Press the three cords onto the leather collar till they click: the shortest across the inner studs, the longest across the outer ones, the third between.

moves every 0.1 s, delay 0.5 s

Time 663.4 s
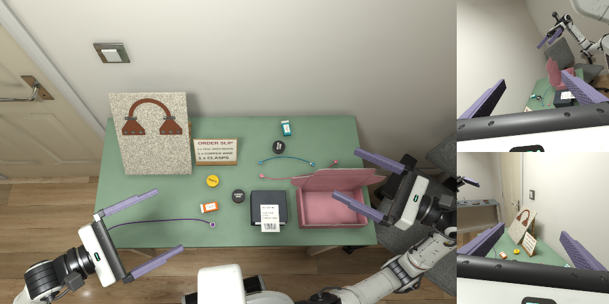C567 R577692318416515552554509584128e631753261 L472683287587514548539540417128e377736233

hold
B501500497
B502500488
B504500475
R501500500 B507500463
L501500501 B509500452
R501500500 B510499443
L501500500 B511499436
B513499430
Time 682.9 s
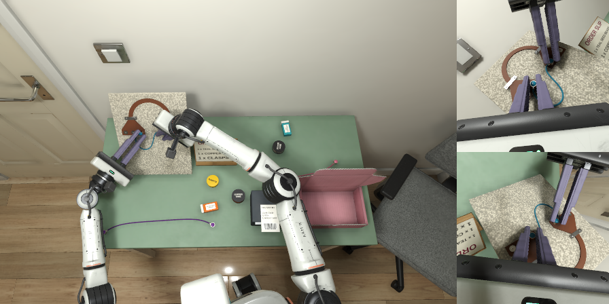C567 R448750370454585526423447536025e541714315 L431748372553499585567561458014e410763242

R500495493 L497496489499499499500
R500497496499501500500 L492497486497496498500
R500499494497503502500 L485501481495494496500
R499499488495506504500 L479503474494492495500
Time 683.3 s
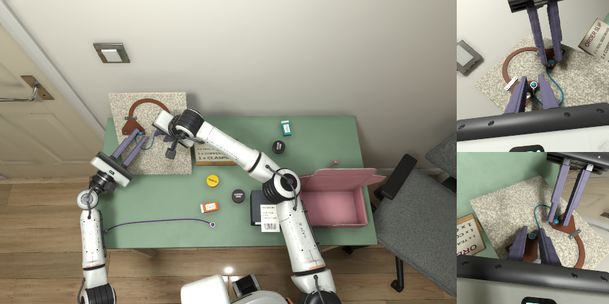C567 R448750369454585526423447536025e541714315 L432747371554499584567561458025e409763241

R499499485494508505500 L476504471494492495500
R498501484493508505500 L478505471494493496500e479503465
R499503486494507504500 L482506476495494496500
R500503489495506503500 L487505482496495497500
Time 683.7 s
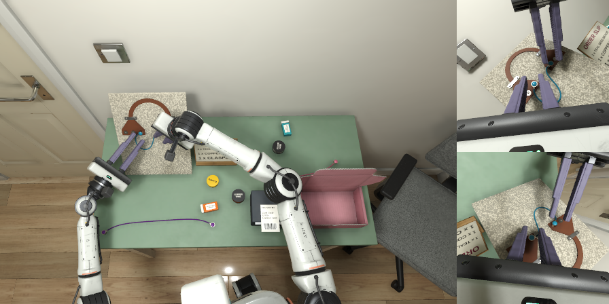C567 R448748366453585526425447539025e542714315 L428746364549501587572557459025e403766234

R500502493497504502500 L492503489498497498500
R500501497499501501500 L497502496499499499500
hold
hold
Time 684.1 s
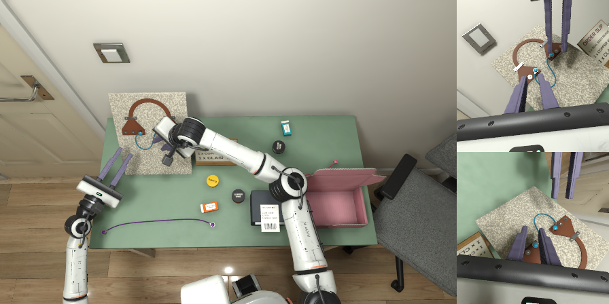C567 R447748360450583524434446552025e546716316 L419748352538506592580548464025e394767218

hold
R499498500 L500498500
R499493500e499494500 L500493500e500493500
R500486500e500487500 L500486500e501485500
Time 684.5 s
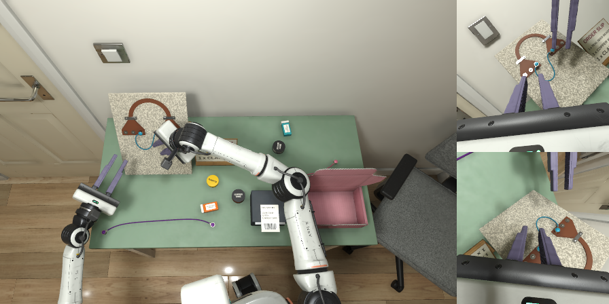C567 R447749358449583523437446556025e548717317 L416749349536507593582546465025e392767215

R501480499e501480500 L500480500e500480500
R500476500e500477500 L500476500e499478501
R500475500e499477500 L500474500e498477501
R500478500e499479500 L500477500e499479500
R500482500e500482500 L500482500e500481500
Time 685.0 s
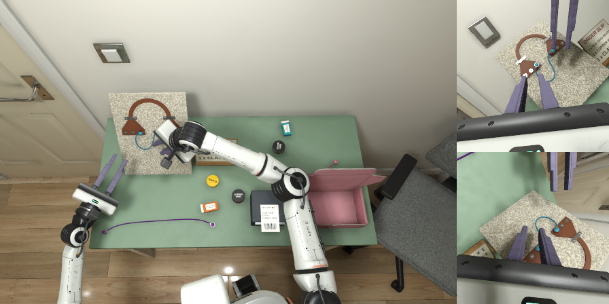C567 R447747358449583523437446556025e547714317 L416747349536507593582546465025e392764215

R499483500e500482500 L500483500e501482500
R500481500e500480500 L500481500e500481500
R500480500e500480500 L500480500e500481500
R500482500e500482500 L500482500e500481500
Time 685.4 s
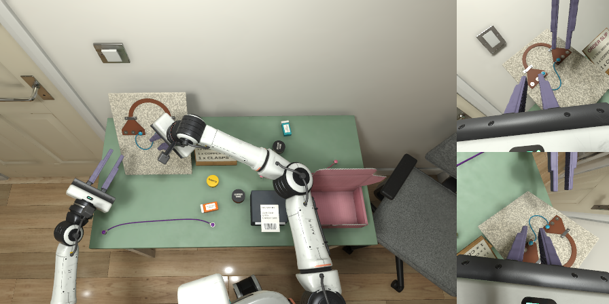C567 R447736358449583523437446555025e547704316 L416736349536507593582546465025e391754215

R500482500e500482500 L500482500e500481500
R500481500e500481500 L500482500e500481500
R500483500e501482500 L500483500e501482499
R500489500e501485501 L500489500e502485499
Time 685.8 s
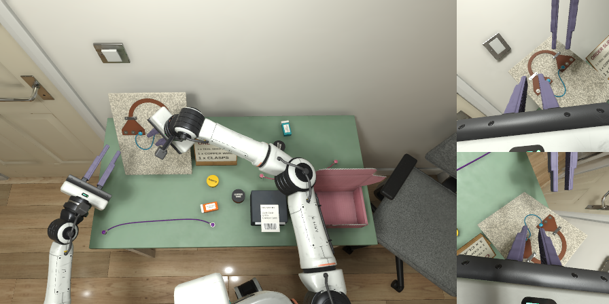C567 R447727358449583523437446555025e547695316 L416728349536507593582546465025e391745215

R500496500 L500495500
hold
hold
hold
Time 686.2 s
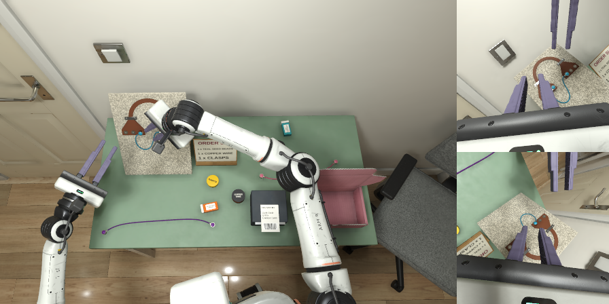C567 R447719358449583523437446555025e547687316 L416719349536507593581546465025e392737215

hold
R500499500 B499500499
B493500491
B483500475
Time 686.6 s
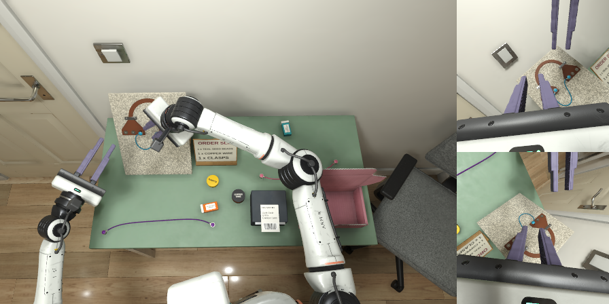C567 R447718358449583523437446555025e548685317 L416718349536507593582546465025e392735215

R502498499 L502498499 B471501459
R504498499 L503498499 B461502446
L502499499 B455503438
R501499499 L501499500 B454503435
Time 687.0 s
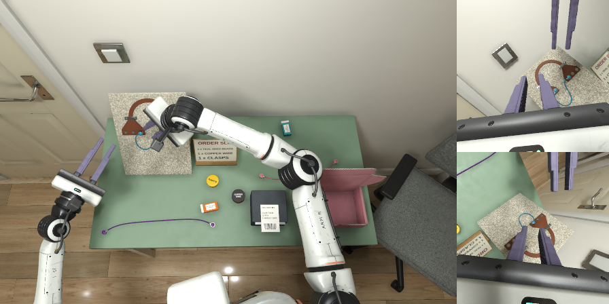C567 R448717358450583523437446556025e549685315 L417718349536507593581546465025e392735215

B456502437
B461502445
L499501500 B469502457
R498501501 B480501472
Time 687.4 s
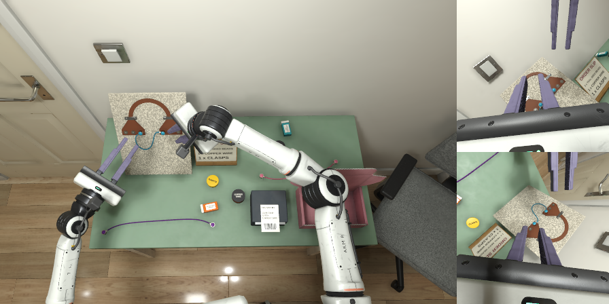C567 R475717352453583530445446564025e572685293 L443718348549507587576546454025e401735219

R497501502 L497501501 B493500488
R498502502 L498501502
L498502502
R499500500
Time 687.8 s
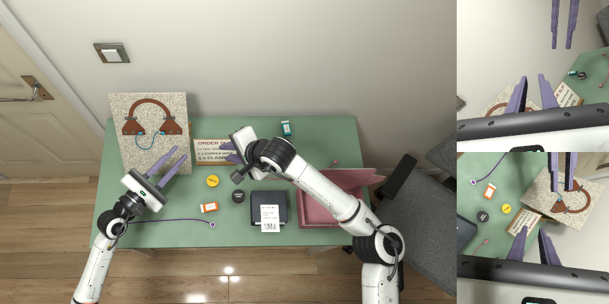C567 R509717338459583538458446573025e592685265 L477717340564507577566546441025e411735221

hold
hold
hold
hold
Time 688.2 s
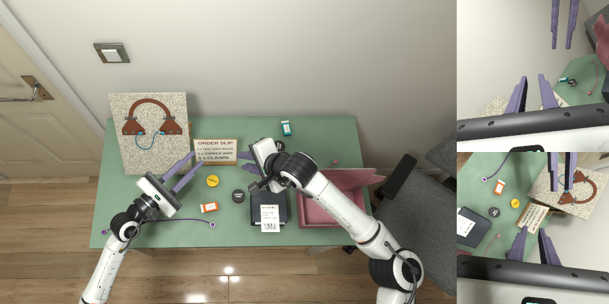C567 R514718336461583539460446574025e594685261 L482718338566507575564546439025e412735221

hold
R498503495499503502503 L490504494498498499503
R495506489497506505504 L479508487495495499504
R493510483495508507500 L469512480493492499500
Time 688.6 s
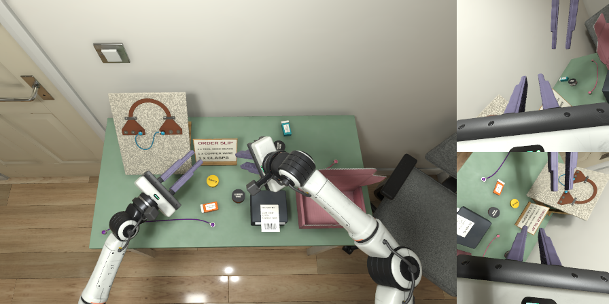C567 R514717336461583539460446574025e594685262 L482718338566507575564546439025e412735221

R491513480494510509506 L464515476492491498506
R490518478494512510500 L461518474491490497500
R490521477494512510503 L460521472490490497503
R489524477494512510500 L460523472490490497500
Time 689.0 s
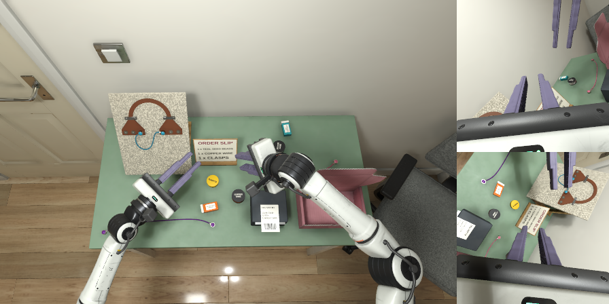C567 R513719333460583539465446577025e595686261 L478719335563509577567543439025e408735217

R489526477493512510500 L460525473490489497500
R489529478493512511500 L460527474490489498500
R490531479493512511500 L461528474490490498500
R490532480493512510500 L461529475490490497500
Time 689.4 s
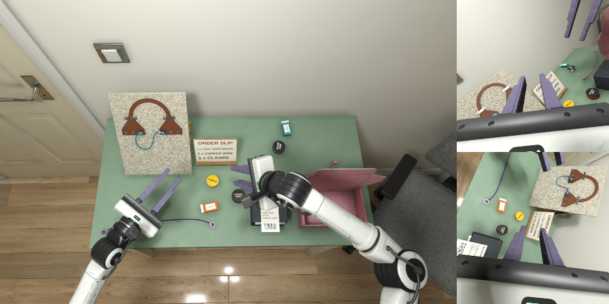C567 R509726324455580540487450586034e601693260 L461727324552518584577533445035e397732200

R489533480493512510500 L460531476491489497500
R490534482494513510500 L459532477490489498500
R491534484494513510500 L458533478490489498500
R491534485493512511500 L458533480490489498500
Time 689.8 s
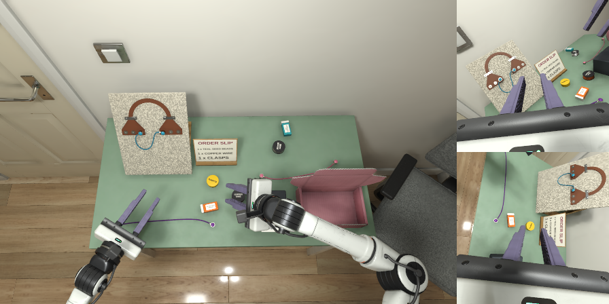C567 R504739314450576541511459591034e606703257 L443739311539529587586522454034e390726183

R491534486493512511500 L457535481490488497500
R492534489494512510500 L457535483489488497500
R492533491494512510500 L458535486489488498500
R493530494494512510500 L462533490490489498500
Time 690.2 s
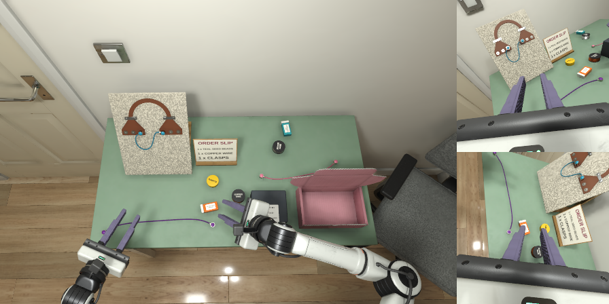C567 R500754306446572544534471590034e607715253 L426752301526541588593513466034e388721169

R494526496494511509500 L467529492491490498500
R495520498496508506500 L476522495493492499500
R497513499498506504500 L486515498495494499500
R499507500499503503500 L493508500
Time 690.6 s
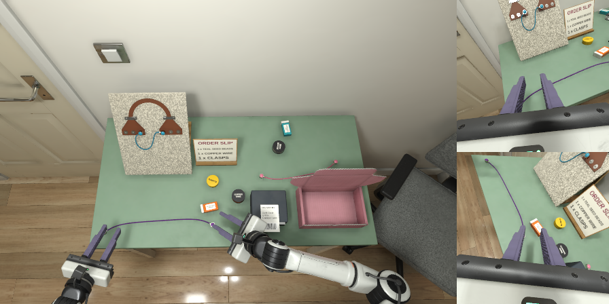C567 R496769300443568547554488583034e606729247 L408767293513553584598504482034e389722163

R500502500 L498503500499499500500
hold
hold
hold
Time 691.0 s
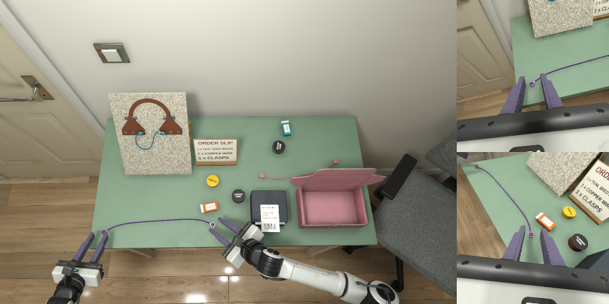C567 R494778299443565550565499576034e603738241 L397777291505562579600500493034e390724163

hold
hold
R500499501
hold
hold
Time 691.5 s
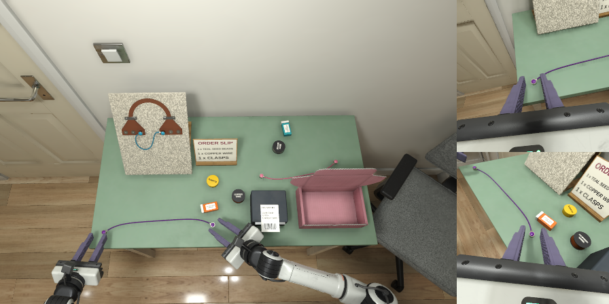C567 R494778299442565550565500576034e604739241 L396778291504562578600500494034e390725164

hold
R494508505500500500496 L500507508500500500496
R489516509 L500515516
R490517508e488502503 L500517516e502509517
R494514505 L501514510e503507511
R497510502 L500510504
R499508500 L500508501
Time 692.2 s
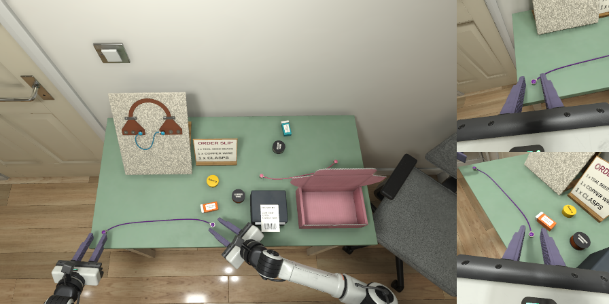C567 R493778300442565550565500576034e602739241 L396779291504562578600500494034e390725165

R500505500 L500505500
hold
hold
R501500500499500499470 L500500500500500500470
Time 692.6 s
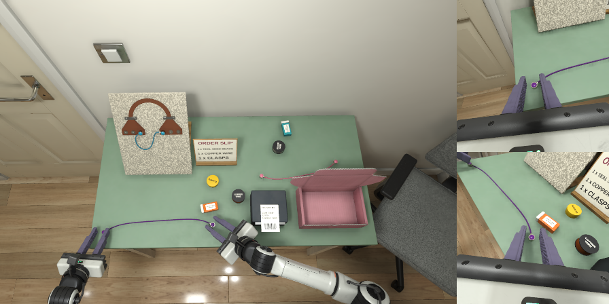C567 R490785303442565550565500576030e598740242 L396785297504562578600500494030e392729170

hold
R500500501500500500500
R500500500
hold
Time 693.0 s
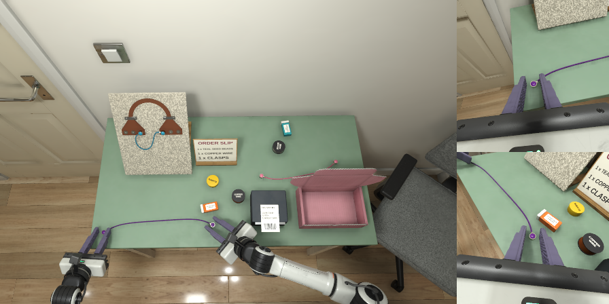C567 R489787303442565550565500576030e598741241 L396787297504562578600500494030e392730171

hold
hold
hold
R498494500502497499500 L500494504501503502500
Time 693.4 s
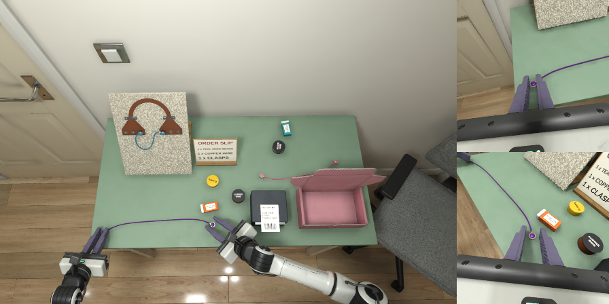C567 R490787303443565549565500576017e598740241 L396787297504562578600500494015e392730171

R496487501504494497500 L501487508503507504500
R493482501506491495500 L502482512505511505500
R491479500507488494500 L502479514507513506500
R488478498508487493500 L503477512508514507500
R487478497508487493500 L506476508508514507500
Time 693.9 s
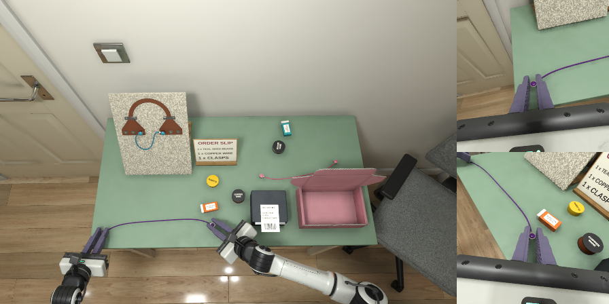C567 R489786303442565549564499577014e598740242 L396786298505562578600501493015e392729171

R485479496508487493500 L508476503508515507500
R484481494509486493500 L510478497509515508500
R484483493509486493500 L512479492509515508500
R485485492509487493500 L514480488509515507500
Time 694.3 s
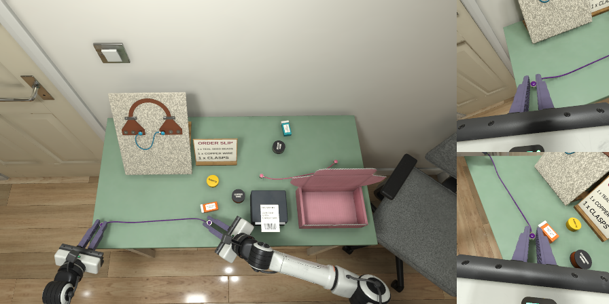C567 R485777303440565547550485585014e597733248 L397777303515555582596512475015e387721175

R484486491509487493500 L515481484509515507500
R483488491509486494500 L515482482509515508500
R484489491509486494500 L515484480509515508500
R485490491509487493500 L516486479508515507500
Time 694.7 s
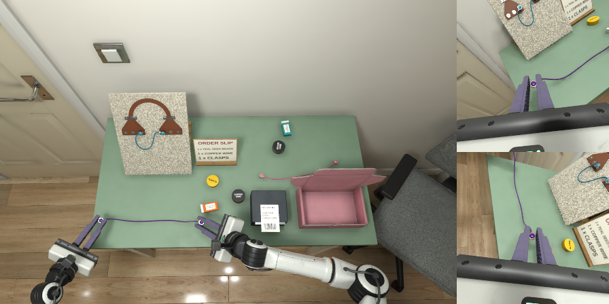C567 R479769300438566543529468590014e594725253 L401767302527547584586527457015e388722172

R485491491509487493500e489482508 L516487480509515507500
R486492492509486494500e489483507 L514489482509514508500
R487494494509486494500e490483506 L513492484509514508500
R488494495509487494500 L513493488509514507500
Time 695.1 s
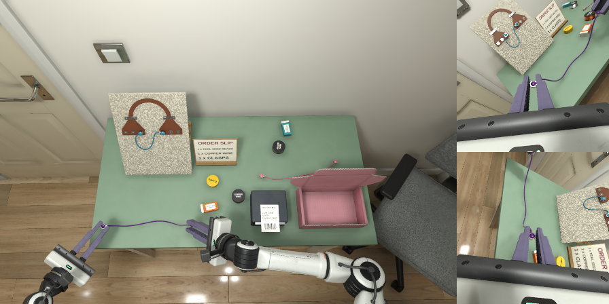C567 R472763296436566539506453588014e589718257 L408759294541540582571543444015e392728165

R490495497509487494500 L510495494508513506500
R492496499508488494500 L508498498507512506500
R495497501506491496500 L506498500506509505500
R497498500504494497500 L503500502504506504500
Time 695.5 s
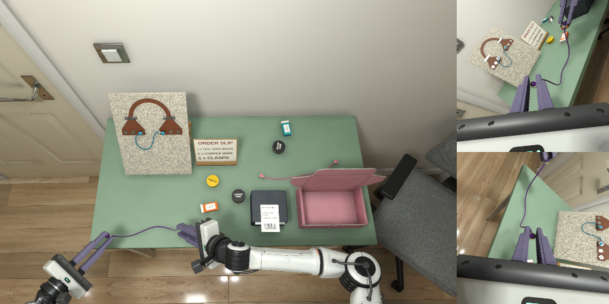C567 R465760293435567535483442579014e584711260 L415754286554535576551559437015e395732161

L501500502502503502500
hold
hold
hold
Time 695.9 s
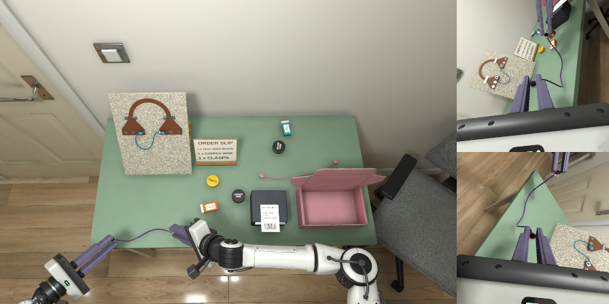C567 R462758292435569532465435567014e580705262 L418753284564532570534570437015e396735165

hold
hold
R500501500
hold
